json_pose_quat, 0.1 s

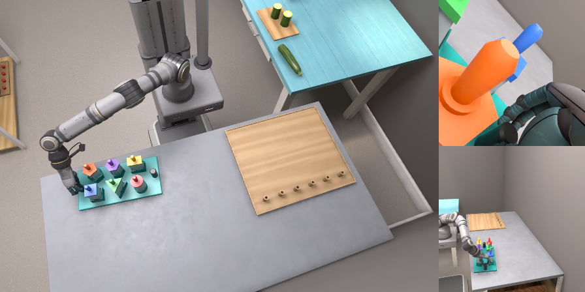R 377 -494 878, 5 -1 -100, 99 -11 5, 17, tips 12 24 104, 22 53 106, 6 54 105. Base. Camera 843 -123 1988, -38 17 -91, 33 94 4
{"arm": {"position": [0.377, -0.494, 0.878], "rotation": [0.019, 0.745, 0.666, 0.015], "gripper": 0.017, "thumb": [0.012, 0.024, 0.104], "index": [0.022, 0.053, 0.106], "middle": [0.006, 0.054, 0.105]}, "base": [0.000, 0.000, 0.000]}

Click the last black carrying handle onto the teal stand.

{"arm": {"position": [0.376, -0.494, 0.876], "rotation": [0.017, 0.746, 0.666, 0.014], "gripper": 0.005, "thumb": [0.011, 0.023, 0.104], "index": [0.021, 0.053, 0.106]}}
